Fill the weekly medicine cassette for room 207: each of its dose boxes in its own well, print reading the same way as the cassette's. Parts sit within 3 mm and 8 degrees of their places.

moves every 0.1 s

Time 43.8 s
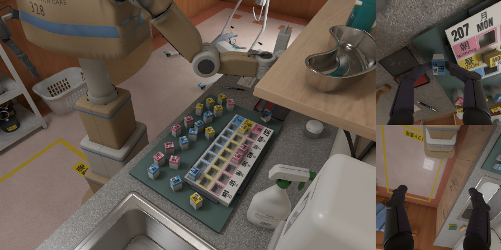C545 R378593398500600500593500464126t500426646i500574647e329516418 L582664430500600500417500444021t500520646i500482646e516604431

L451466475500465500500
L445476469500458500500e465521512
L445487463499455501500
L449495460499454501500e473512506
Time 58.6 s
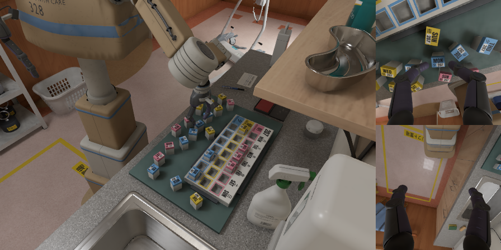C545 R378593398500600500593500464126t500426646i500574647e330516418 L514664420500600500421500439040t500529646i500472646e504573373

L500517502e487518501
L499516502t500495500i500505500e483521501
L499510501t500495500i500505500e485516501
L499504501i500505500e491508500
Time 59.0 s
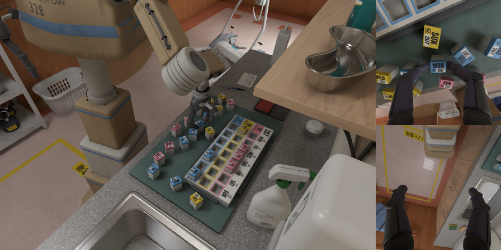C545 R378593397500600500593500464126t500426646i500574647e330516418 L514671420500600500421500439029t500523646i500477647e499580374

L499499501t500499500i500504499
L499492502t500496498i500509497
L500484502t500492497i500513495
L506470501500499500500e521469496
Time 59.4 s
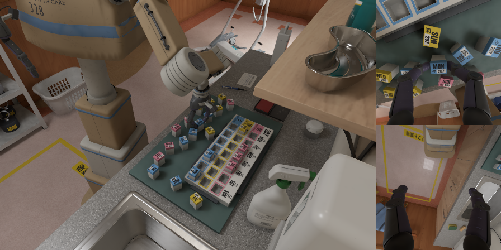C545 R378593398500600500593500464126t500426646i500574647e330516418 L514668420500600500421500439027t500523646i500479646e500579374

L513460501500497500500t500491497i500513496e534450498
L527467502500493501500e537449505
L543480503500489501500e529467510
L555491503500486500500
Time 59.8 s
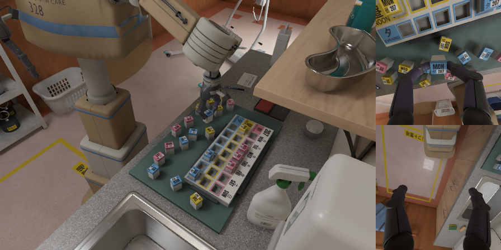C545 R378593398500600500593500464126t500426646i500574647e330516418 L525656420499600500427500432027t500522646i500479646e513562376

L558497502500485499500
L551507502500487499500
L539515502500490500500
L523516502
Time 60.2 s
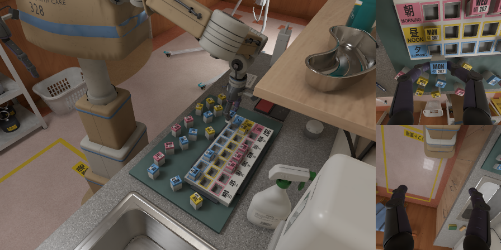C545 R378593397500600500593500464126t500426646i500574647e329516418 L546659420499600500441500419027t500522646i500479646e522561383

L510512501499498499500
L501506501
hold
L499499501500500499500
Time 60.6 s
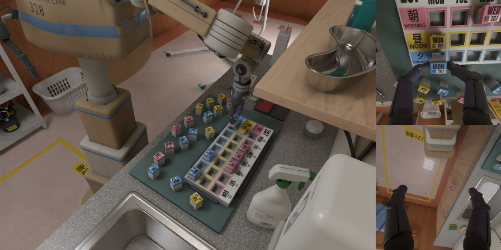C545 R378593397500600500593500464126t500426646i500574647e329516418 L549663420499600499442499418027t500522646i500479646e524561386

hold
hold
hold
hold
L498498501
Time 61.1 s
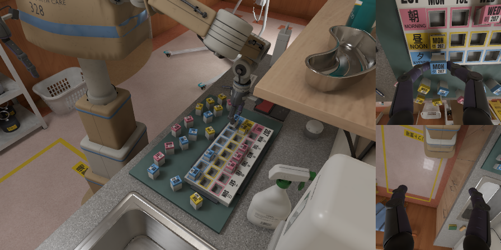C545 R378593398500600500593500464126t500426646i500574647e329516418 L549663420500600500442500418027t500522646i500479646e524561386

hold
hold
hold
L499503501
L500507501500499500500
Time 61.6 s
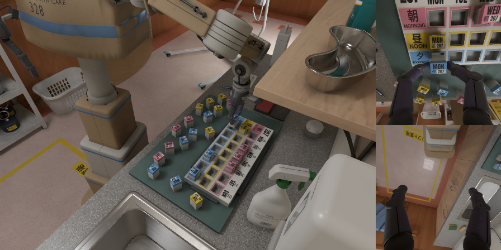C545 R378593397500600500593500464126t500426646i500574647e329516418 L549663420500600500442500418027t500522646i500479646e524562385

L500508502
L500508502
L499508502
L504507499500501498500e489523496
